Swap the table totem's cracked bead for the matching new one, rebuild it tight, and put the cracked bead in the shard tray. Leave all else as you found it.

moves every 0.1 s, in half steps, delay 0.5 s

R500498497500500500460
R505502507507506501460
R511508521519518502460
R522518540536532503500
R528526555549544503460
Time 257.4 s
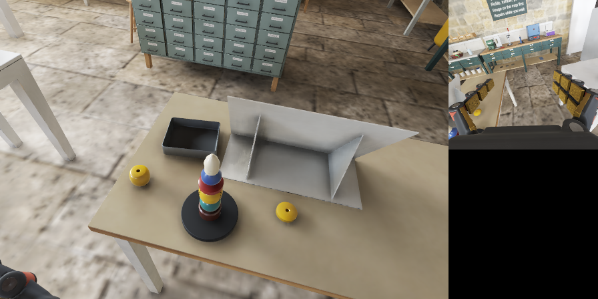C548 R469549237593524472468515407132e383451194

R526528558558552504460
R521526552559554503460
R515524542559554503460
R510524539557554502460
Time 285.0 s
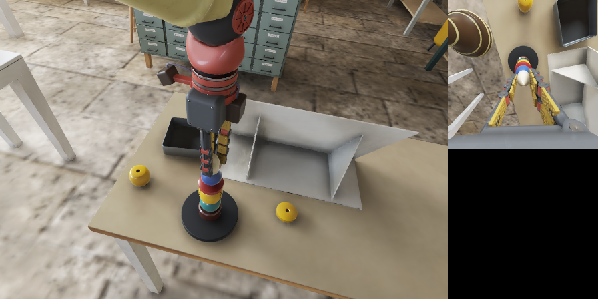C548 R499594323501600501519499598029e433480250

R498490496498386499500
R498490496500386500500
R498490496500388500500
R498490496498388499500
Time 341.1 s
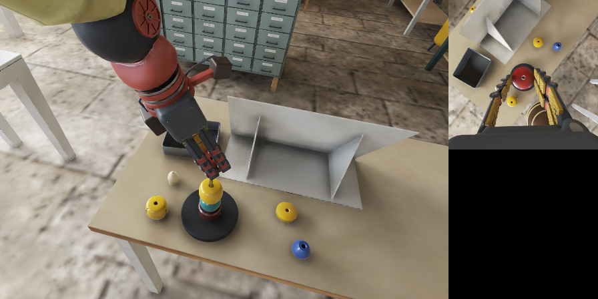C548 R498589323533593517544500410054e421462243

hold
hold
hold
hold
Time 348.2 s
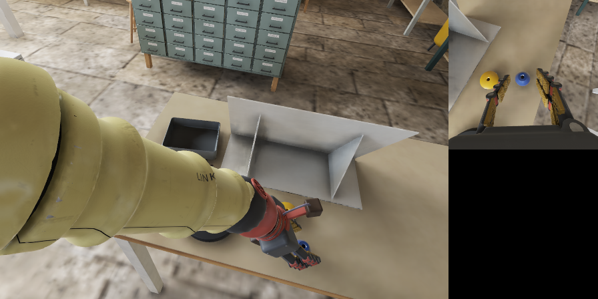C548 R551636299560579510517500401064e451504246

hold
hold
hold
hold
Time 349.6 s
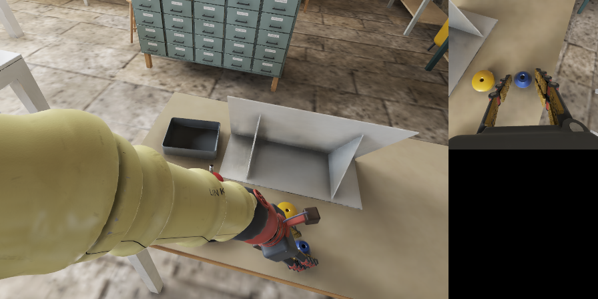C548 R552642299560580510517500401057e453509247

hold
hold
hold
hold
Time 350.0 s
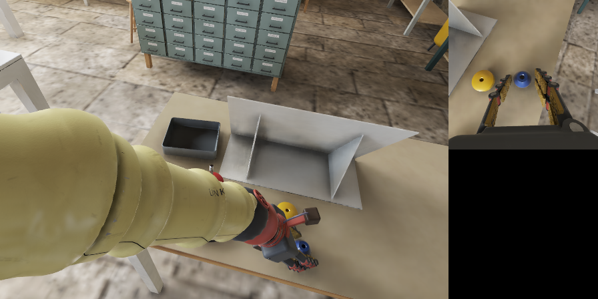C548 R552642299560580510517500401057e453509247

hold
hold
hold
R497494498
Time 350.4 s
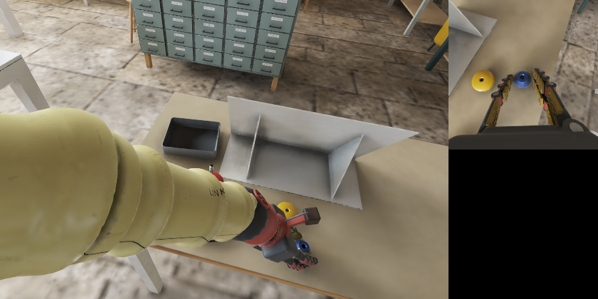C548 R552642299560580510517500401043e453509247

R497478498
R493456499
R477428507501496498500
R456414514500494500500
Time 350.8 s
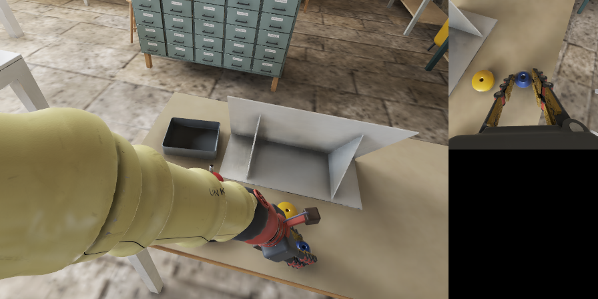C548 R552642299560580510517500401042e453509247

R437410522500492500500
R424418529499490502500
R418426530499490502500
R417426532500490500500
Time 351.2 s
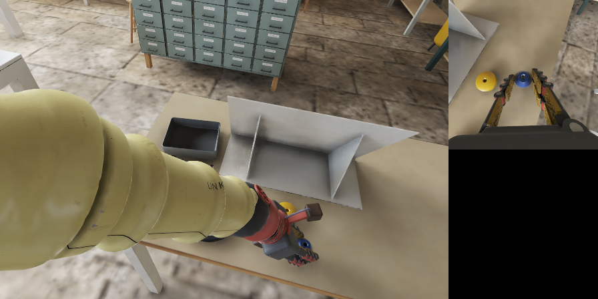C548 R551635299560579511518500402042e451503246

R417426532500488500500
R417426532499488502500
R418426530499488502500
R418426530499488502500
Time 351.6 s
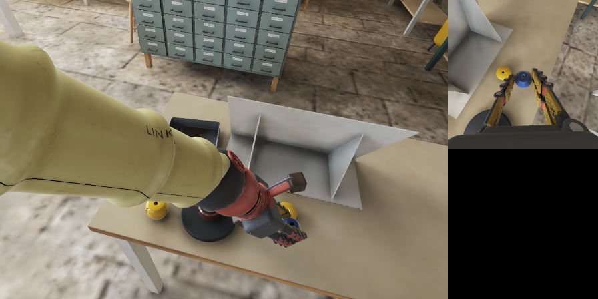C548 R537618305559579515524500403042e440488245

R417426532500490500500
R417426532502490501500
R418434530500490503500
R426446526499490502500
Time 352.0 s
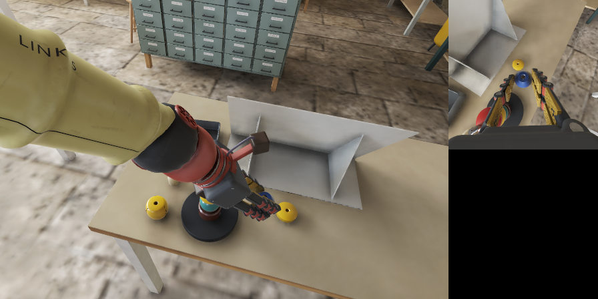C548 R523605311558579519531500405042e431478243

R448476521499490502500
R470502512500490500500
R488510503
hold
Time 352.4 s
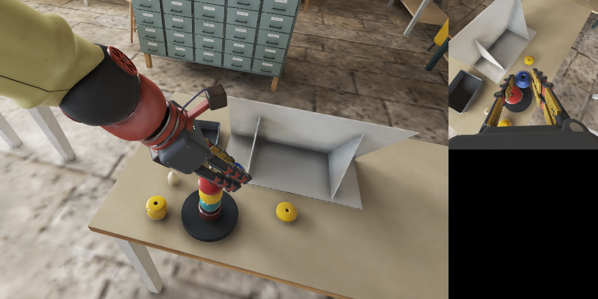C548 R504589319556579524539500408042e417465238

R497494498
hold
hold
R498502499
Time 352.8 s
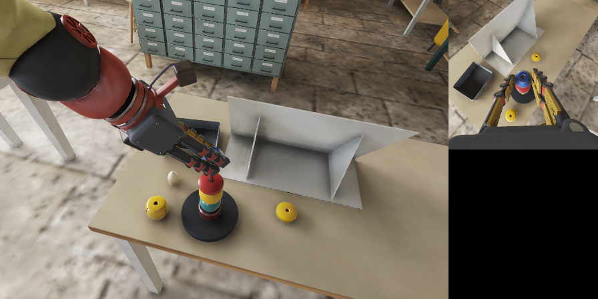C548 R497587322555579527544500410042e414463238

R498506499
R498508499
R497504498
R497504498
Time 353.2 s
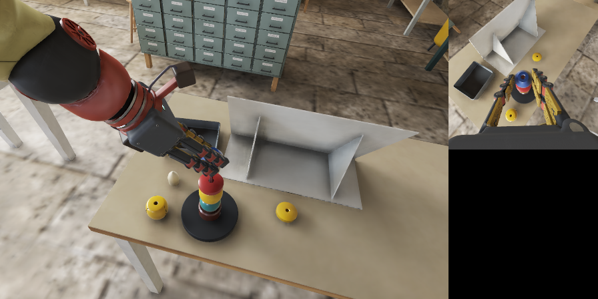C548 R497588322555579527544500410042e413463237

R497506498
hold
hold
hold
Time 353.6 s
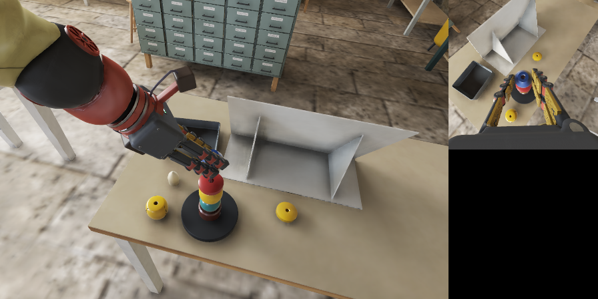C548 R497590323555579527544500410042e414464238

hold
R497514498
R497532498
R498546499
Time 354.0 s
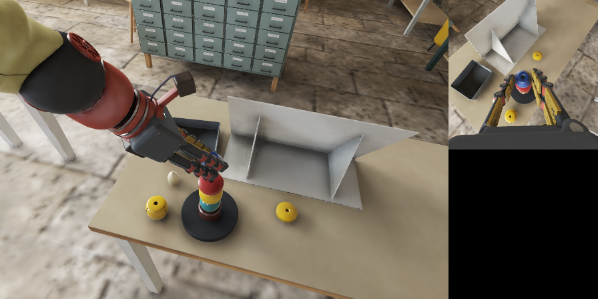C548 R497591323555579527544500410042e414465239

R498544499
R497534498
R497518498
R497504498
hold
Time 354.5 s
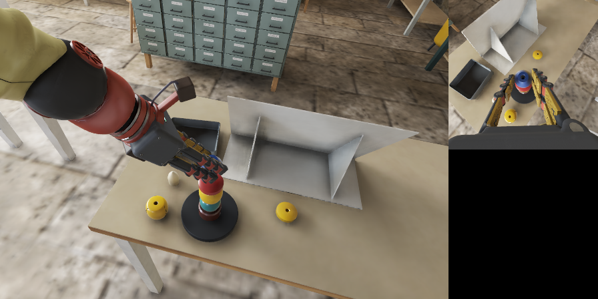C548 R497596323555579527544500410042e416468241

hold
R500502497499500502515
hold
hold
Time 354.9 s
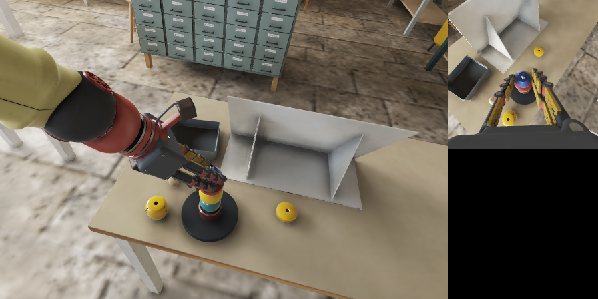C548 R497602323555579527544500410042e416472242

hold
hold
hold
hold
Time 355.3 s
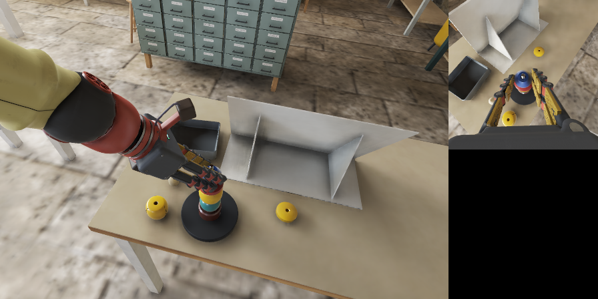C548 R497602323555579527544500410042e417472243

hold
R495494496
R485484490
R470472484
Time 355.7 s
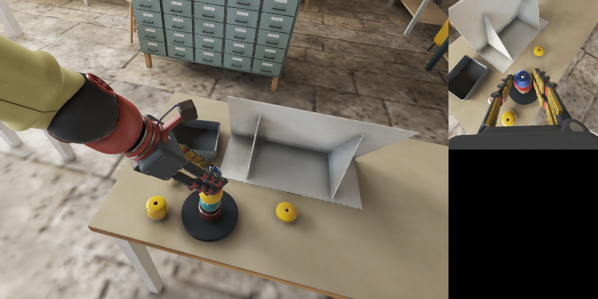C548 R497603323554580527544500410055e417472243

R456462478
R450466479499500502495
R454488500493496512500
R462514523484492523500
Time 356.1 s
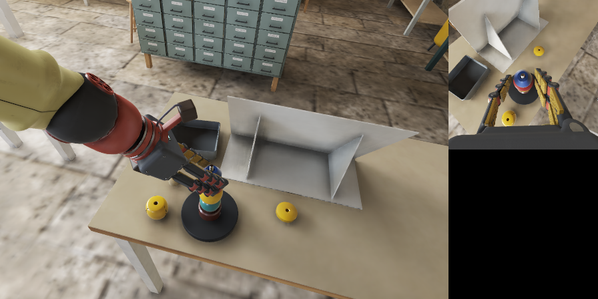C548 R497603322554580527544500410057e416471242

R466544550479490530505
R465558567480488532500
R464562568480488532500
R464556563483488532500
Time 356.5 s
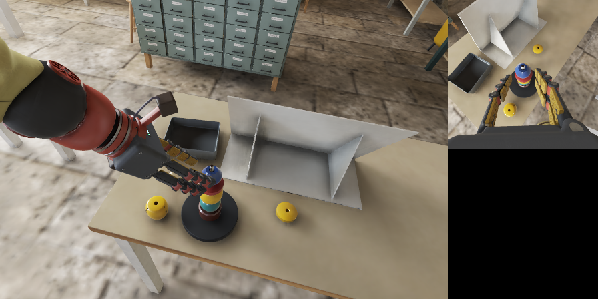C548 R488596319554580527545500410057e411465238

R461558563483488532500
R463564567484488530500
R469564562483488532500
R475560549484488530500
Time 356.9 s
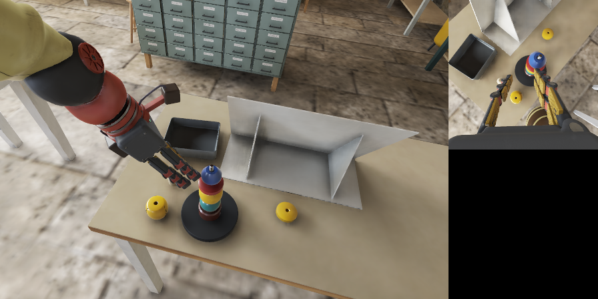C548 R481606330534592517551497414052e419469254

R485548529490492520500
R490540510
R496520499
R497506498502500501500
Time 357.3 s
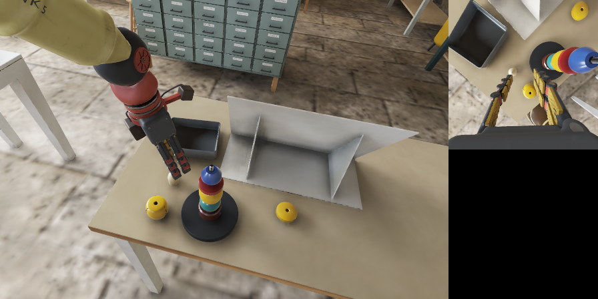C548 R474619343513599506558498418052e425485269

hold
hold
R498498499
hold
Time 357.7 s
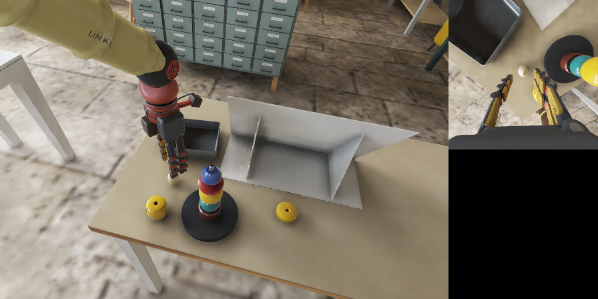C548 R472629349500600499562499421052e429495275

R498504496
R497520498
R498540499
R498554499
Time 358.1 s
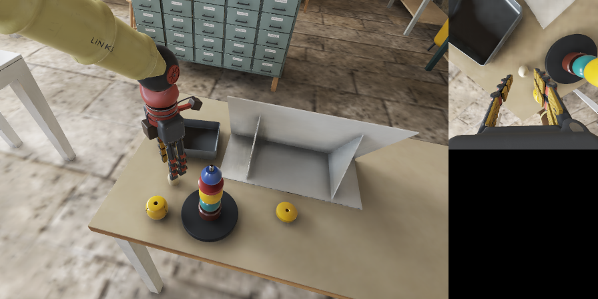C548 R472630349500600500562500421052e429495275

R498552499501500498493
R498538499
R498520496
hold
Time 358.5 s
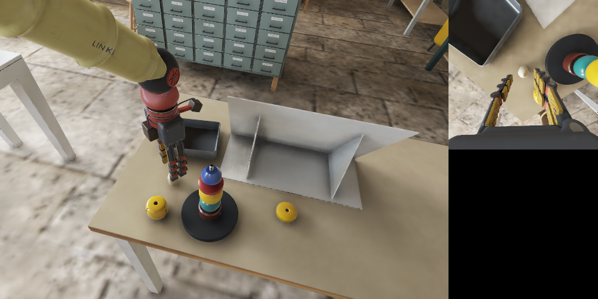C548 R472631348500600500562500421052e430496276

hold
hold
hold
hold
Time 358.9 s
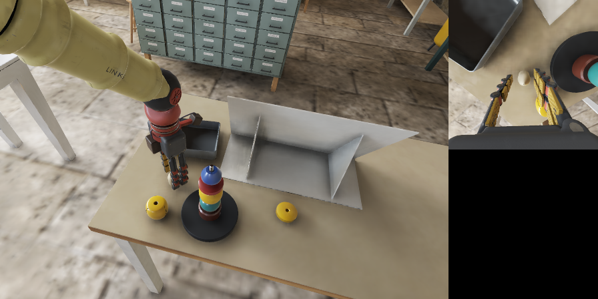C548 R472643349500600500562500421051e431503279

hold
R498496499500500500476
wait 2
R497496498
hold
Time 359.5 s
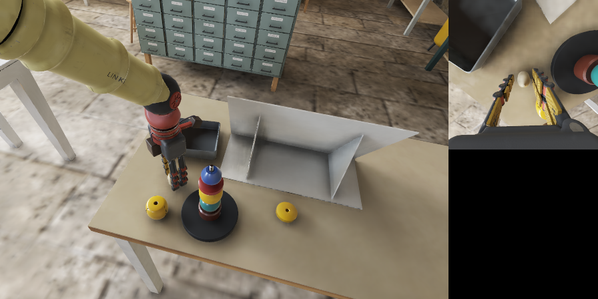C548 R472643348500600500562500421045e431503279

hold
hold
hold
R498486499
R500466497
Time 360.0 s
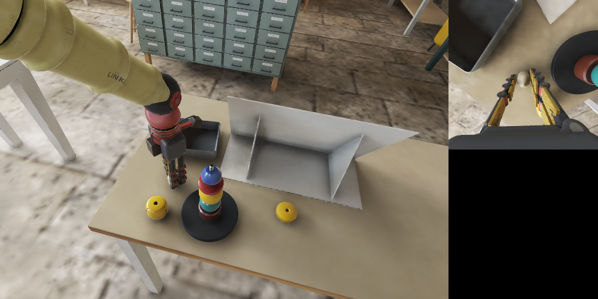C548 R472643349500600500562500421031e431504279

R503438492
R511412486
R519398479500502500500
R527394473499504502500
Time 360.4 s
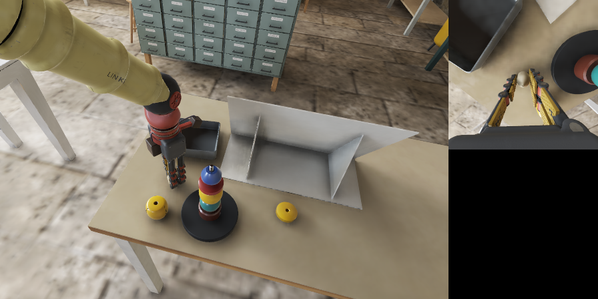C548 R472643348500600500562500421029e431503279

R531396466499504502500
R534396466
R537396463500504500500
R541398461
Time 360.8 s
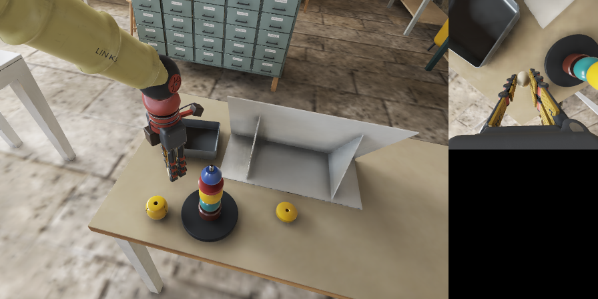C548 R474628346501600501561500421029e430493273

R544404456497504500500
R552414449497504500500
R558430446498506499500
R560448443
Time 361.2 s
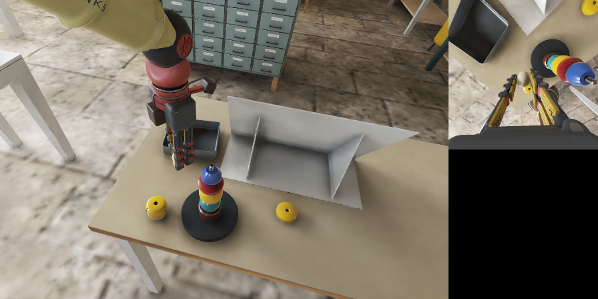C548 R481607340500600501559501420029e430482263

R548474451500504500500
R528500471
R510514487
R501510496498500499500
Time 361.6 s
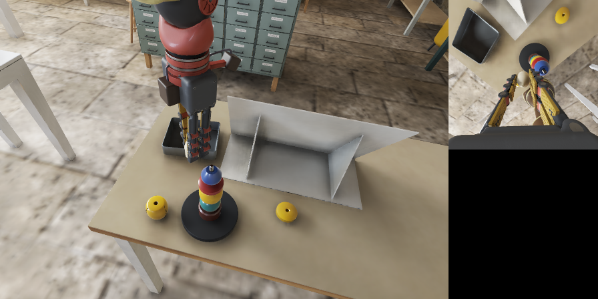C548 R492590330500600501557500418029e431474254

hold
hold
hold
hold
